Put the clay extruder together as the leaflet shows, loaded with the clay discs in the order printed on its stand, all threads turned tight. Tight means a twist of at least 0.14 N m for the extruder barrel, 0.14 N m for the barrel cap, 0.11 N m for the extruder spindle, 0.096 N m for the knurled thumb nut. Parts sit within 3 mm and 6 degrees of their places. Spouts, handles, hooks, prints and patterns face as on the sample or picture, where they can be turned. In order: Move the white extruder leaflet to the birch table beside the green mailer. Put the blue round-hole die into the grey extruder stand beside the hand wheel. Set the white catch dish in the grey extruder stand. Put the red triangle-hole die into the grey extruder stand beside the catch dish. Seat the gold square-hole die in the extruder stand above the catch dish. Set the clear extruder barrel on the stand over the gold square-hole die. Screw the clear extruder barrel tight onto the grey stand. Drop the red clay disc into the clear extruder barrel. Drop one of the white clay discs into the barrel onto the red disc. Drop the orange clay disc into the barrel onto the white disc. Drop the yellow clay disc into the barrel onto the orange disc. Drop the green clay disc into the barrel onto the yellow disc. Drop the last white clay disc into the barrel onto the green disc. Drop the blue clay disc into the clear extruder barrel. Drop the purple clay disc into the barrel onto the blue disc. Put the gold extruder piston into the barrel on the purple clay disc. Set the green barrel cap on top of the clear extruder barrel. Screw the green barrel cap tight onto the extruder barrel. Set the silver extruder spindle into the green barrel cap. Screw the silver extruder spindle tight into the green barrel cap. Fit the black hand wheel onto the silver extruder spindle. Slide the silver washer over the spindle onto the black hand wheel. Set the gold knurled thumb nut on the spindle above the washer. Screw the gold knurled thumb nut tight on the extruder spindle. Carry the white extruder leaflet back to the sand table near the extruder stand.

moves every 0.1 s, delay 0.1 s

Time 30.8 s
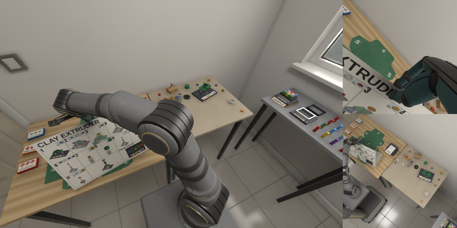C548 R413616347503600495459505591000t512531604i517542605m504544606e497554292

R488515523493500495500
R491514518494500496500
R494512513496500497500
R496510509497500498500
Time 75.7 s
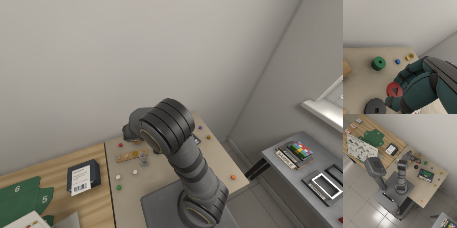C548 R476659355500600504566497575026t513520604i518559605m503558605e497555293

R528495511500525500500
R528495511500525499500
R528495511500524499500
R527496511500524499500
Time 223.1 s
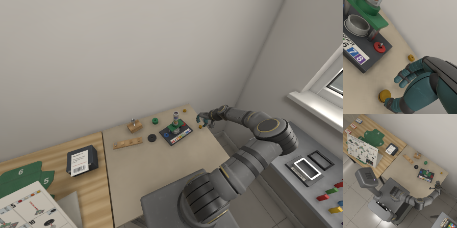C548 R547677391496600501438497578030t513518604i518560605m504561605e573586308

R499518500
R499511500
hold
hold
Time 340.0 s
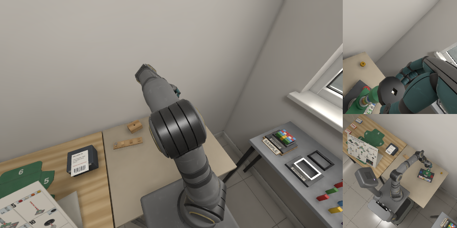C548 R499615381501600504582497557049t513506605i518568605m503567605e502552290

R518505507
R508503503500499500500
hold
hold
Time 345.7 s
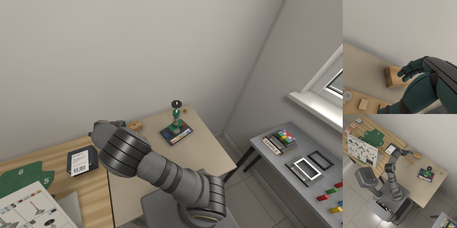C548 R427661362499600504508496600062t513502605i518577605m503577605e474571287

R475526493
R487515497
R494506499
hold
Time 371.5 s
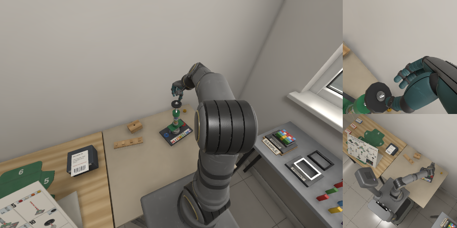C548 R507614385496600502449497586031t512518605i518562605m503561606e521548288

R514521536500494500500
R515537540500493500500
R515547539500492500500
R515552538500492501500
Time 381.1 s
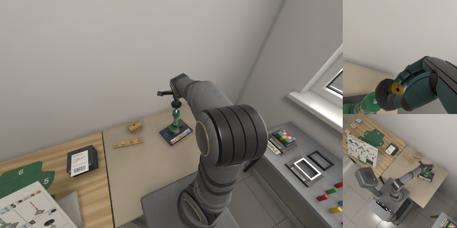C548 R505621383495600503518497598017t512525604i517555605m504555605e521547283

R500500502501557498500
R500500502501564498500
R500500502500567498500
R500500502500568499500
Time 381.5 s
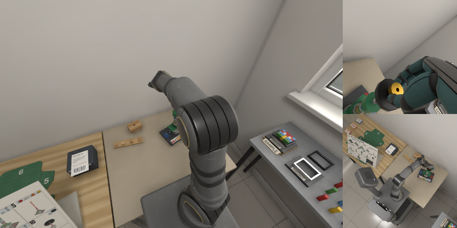C548 R505620384499600506574497567017t512525604i517555605m504555605e514549290

R501500502500568499500
R501500502500568499500
R501500501499567499500
R501500501499558500500
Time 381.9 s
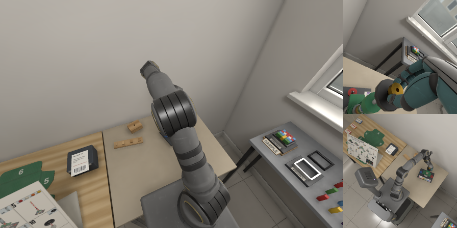C548 R506620384504600505600496493017t511525604i517555605m504555605e501558305

R501501501499547500500
R501500500499530500500t504521492m500490496
hold
R500500500
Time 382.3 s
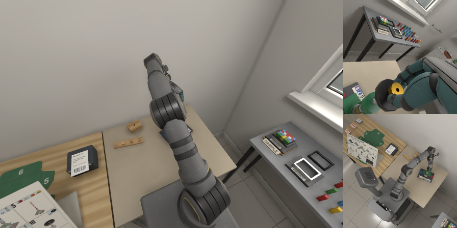C548 R506620384506600502583496445017t512525604i517555605m503555605e497571318

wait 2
Rt503518494i500488496m501492497
Rt501508498i500495499m500496499
Rt500499500i500501500m500501500
R500500501500497500500t500499500
R500500501500488500500t500499500i500501500m500502500
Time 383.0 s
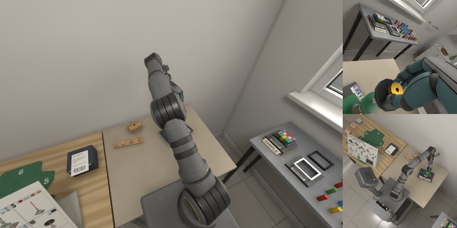C548 R506620384506600501582496443019t513524605i517556605m503556605e497572320

R500500500500476500500t500498500i500502500m500502500
R500500499500459500500t500495500i500504500m500504500
R500499499500444500500t500494500i500506500m500505500
R501499498500435500500i500504500m500503500
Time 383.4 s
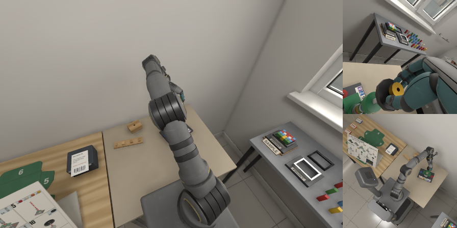C548 R506621384505600502593496464025t512521605i517559605m503559606e497567314

R501499498500431500500i500501500
R500500499500430500500
R500500499499429500500
R500500499499429500500
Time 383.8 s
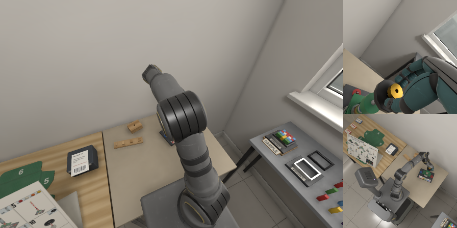C548 R506620384502600505591496541032t512517605i517562605m503562606e506553297

R500500499499431501500
R500500499500440501500
R501499500501451501500
R501499501501458500500
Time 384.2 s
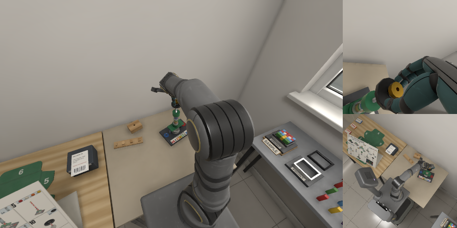C548 R505621383498600503534498594032t512517605i517562605m503562606e519547285

R502499502501461500500
R502499502501462500500
R502499502501462500500
R501499502501461500500
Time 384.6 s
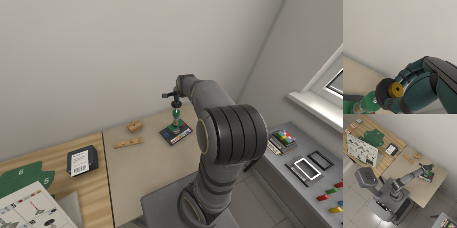C548 R506621383496600502487498599032t512517605i517562605m503562606e522547284

R499499502501454500500
R499499502501444501500
R499498502501435501500
R499499502501431501500
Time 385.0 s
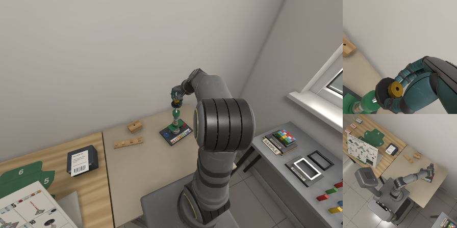C548 R506621383496600500440498580032t512517605i517562605m503562606e520548291

R499499502501429501500e493530562
R500500501500429501500
R500500500499436501500
R501501499499448501500
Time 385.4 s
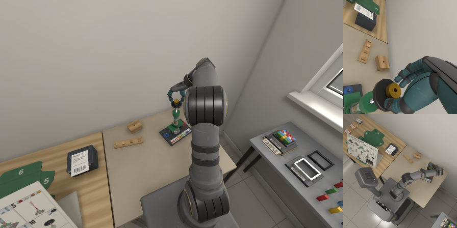C548 R506620384497600498401497510032t512517605i517562605m503562606e518557310

R501500499499465501500
R501500499500481500500
hold
hold
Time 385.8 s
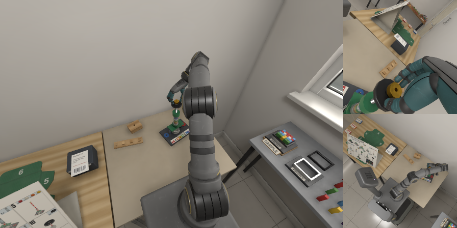C548 R506620383498600496407497462032t512517605i517562605m503562606e518566321

hold
Rt500501500m500499500
Rt500506500i500495500m500494500
R500499500500501500500
Rt500505500i500495500m500494500
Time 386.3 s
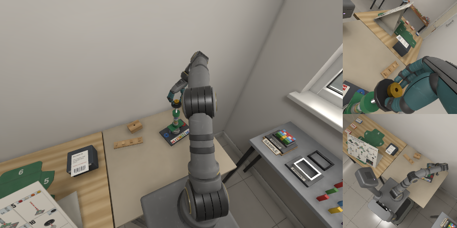C548 R506620383498600496408497461026t512520605i517560605m503559606e518566322

R500500500500502500500t500505500i500495500m500494500
Rt500499500i500495500m500494500
Rt500502499i500499499m500499499
R500500501500501500500t501511497i500495498m501498498
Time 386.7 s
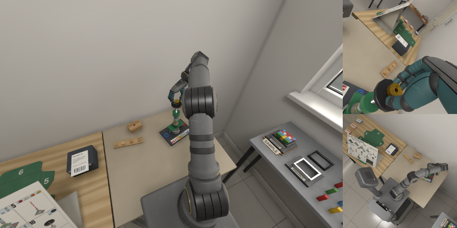C548 R506620383498600496407497462021t512521605i517555606m503553606e518566321

R500500501500503500500t502520494i500491497m501496497
R500499500500510500500t503523492i500487496m501493497
R500499500500520500500t503521493
R500499500500536500500i499487496m500493497
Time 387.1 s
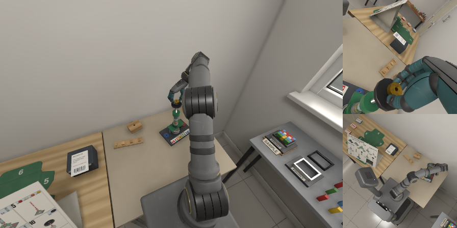C548 R506620383498600496405497469017t512524604i518555605m504553605e518565320

R500499500500550500500
R500499499500559500500
R500499499500562500500
R500499500500563500500
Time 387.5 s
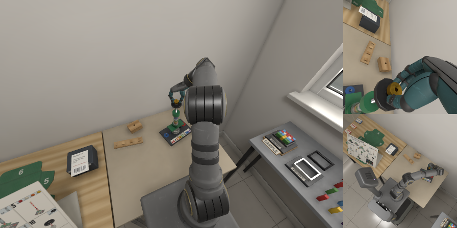C548 R506621383497600498403497525017t512524604i518554605m503553605e518556309

R500499500500563500500
R500500500501559500500
R500500500501553500500
R500500500501548500500
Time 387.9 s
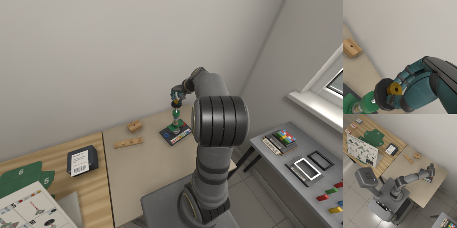C548 R506621383496600500444498583017t512524604i518555605m503553605e520549292

R499499501501544500500
R498499501501540499500
R498499501501539499500
R499500501500542499500
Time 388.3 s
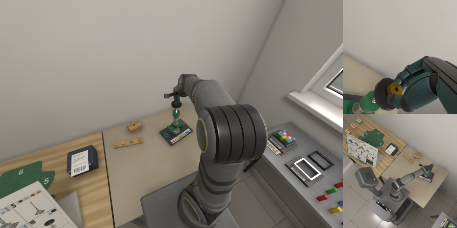C548 R506621383496600502492498600017t512524604i518555605m503553605e522547284

R500499502501546499500
R500499502501551499500
R500499502501556498500
R500499502500561498500
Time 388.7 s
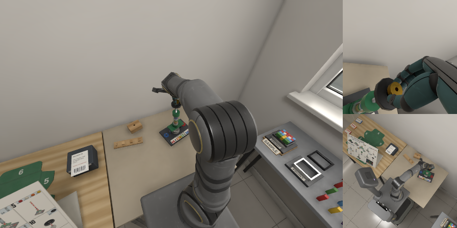C548 R505621383497600503545498589017t512524604i518555605m503554605e519547285

R500499502500563498500e456518534
R500499502500564498500
R500499502500564498500
R500499502500560498500t505520493i499486495m500493498
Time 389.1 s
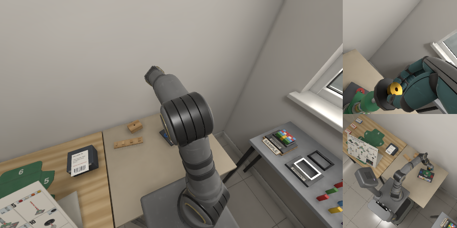C548 R506620383501600504593498537017t512524604i518555605m503553605e506552296

R500500501499550499500
R500500501499536499500
R501500501499520499500
hold
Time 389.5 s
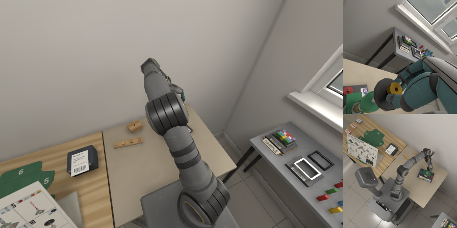C548 R506620383503600503598497482017t514524604i517555605m503553605e497562308

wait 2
Rt501517495i500489497m501496499
Rt500507499i500496499m500498500
R501499501500499500500t500499500i500501500m500501500
R501500501500497500500t500499500i500501500
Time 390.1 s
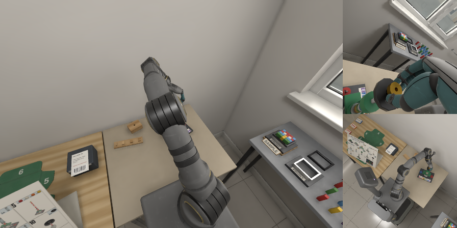C548 R506620383504600502598497478018t514523604i517555605m503553605e496564310

R500500501500489500500t500499500i500502500m500502500
R500500501500479500500t500498500i500502500m500502500
R501499500500463500500t500495500i500505500m500506500
R501499500500449500500m500508499
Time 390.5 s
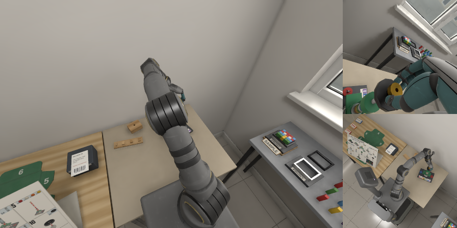C548 R506620384504600503599497489022t513521605i517558605m503555606e497562307

R501499499500440500500i501503500m501507500
R500500499499437500500m501503500
R499500500500436500500
R499500500500437500500t499500500m500499500
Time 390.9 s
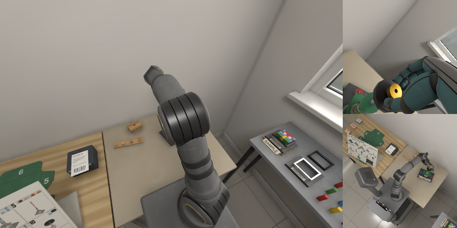C548 R506620384501600504586497550033t513517605i518562605m503563605e507552295

R499500500500441501500
R500500500500446501500
R500499500500451501500
R501499501501456500500
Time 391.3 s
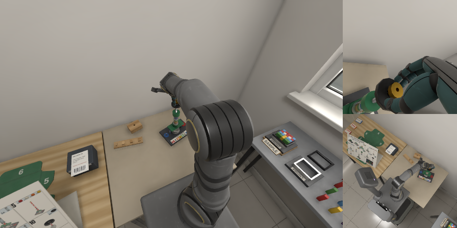C548 R505621383498600503533498594032t513517605i518562605m503562605e519547285

R502498502501459500500
R502499502501460500500
R501499502501458500500
R500499502501455500500
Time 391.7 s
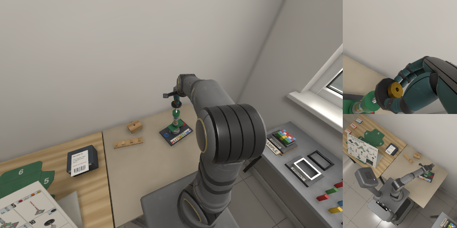C548 R506621383497600501484498599032t512517605i518562605m503562605e521547284

R499498502501450501500
R498498502501444501500
R499499502501439502500
R499499501501436502500
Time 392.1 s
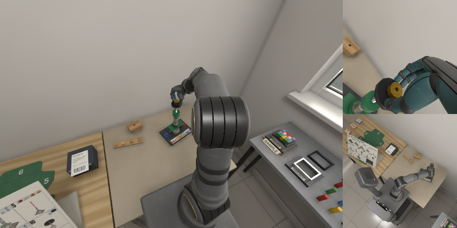C548 R506620383497600499434498575032t512517605i518562605m503562605e519549293

R500500501500435502500
R500500500500436501500
R501501500500441501500
R500500499500451501500
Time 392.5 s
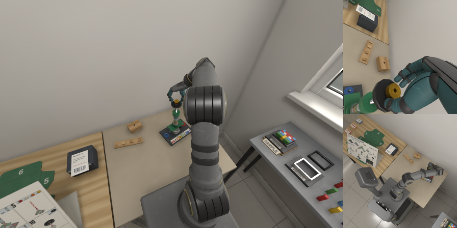C548 R506620384497600498400497509032t512517605i518562605m503562605e518557311

R501500499499465501500
R500500499499480500500
hold
hold
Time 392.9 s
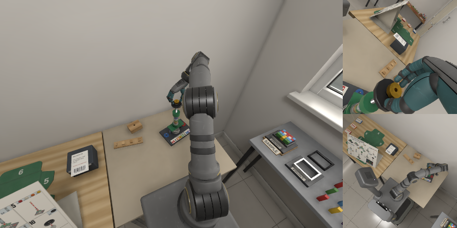C548 R506620383498600496407496463032t512517605i518562605m503562605e519566321

hold
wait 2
Rt500506500i500495500m500495500
R500499500500501500500
Rt500505500i500495500m500495500
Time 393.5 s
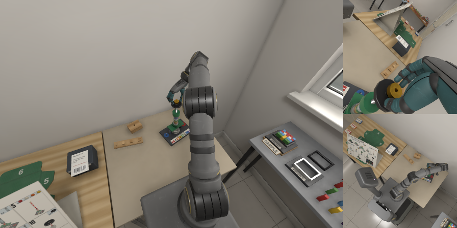C548 R506620383498600496408497461030t512518605i518561605m503561605e518566322

Rt500500499i500495500m500495500
R500500500500501500500i500495500m500495500
Ri500494500m500495500
R500500500500502500500i500500499m500495500e496499499
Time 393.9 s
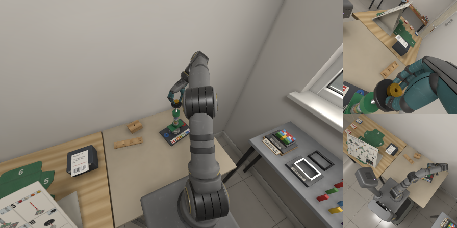C548 R506620383498600496408497462022t512520604i518555606m503554605e518566321

R501500501500503500500t501504500i500497499m500499500
R501500501500510500500t501512498i499492497m500497498
R501500500500520500500t502516496i499489497m500496497
R500499500501537500500
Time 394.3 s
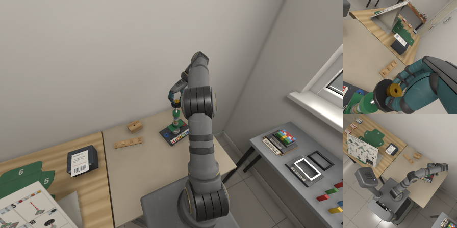C548 R506621383498600496406497466020t512521604i518554605m503553606e518566321

R500499500501551500500t501515496i499488497m501494498
R500499500500560500500
R501499501500564500500t501516496i500487496
R501500501500565500500t502519494i500487495m500493497
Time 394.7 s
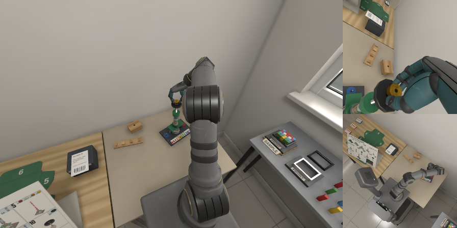C548 R505621383496600498402497517018t512521604i517553606m504552605e517556309

R501500501500564500500t502521493i499486494
R501500500500558500500t503521493i498487495m500492497
R502500500500552500500
R502500500501547499500i499486495
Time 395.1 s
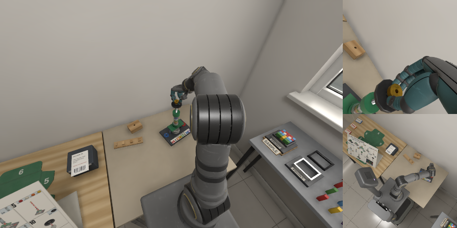C548 R505621383496600500439498579017t511522604i518552605m503552605e520548291

R501500501501543499500
R500500501501540500500
R500500501501539500500
R500500501500542500500
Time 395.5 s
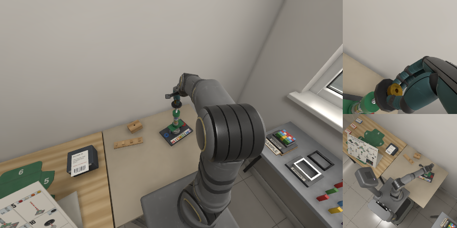C548 R506621383497600502487498599017t512523604i518553606m503553606e522547284

R501499501500547499500
R501499501500553498500
R501499501501559498500
R501499501501563498500
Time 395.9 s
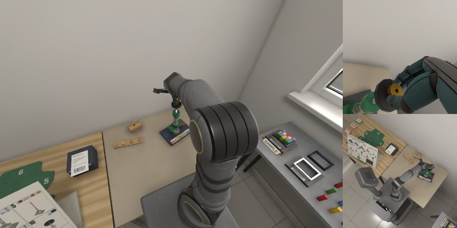C548 R505621383497600503538498592017t512523604i518553606m503553606e518547285

R501499501500565498500
R501500500500566499500e453527540
R501500500500566499500
R500500499500561499500
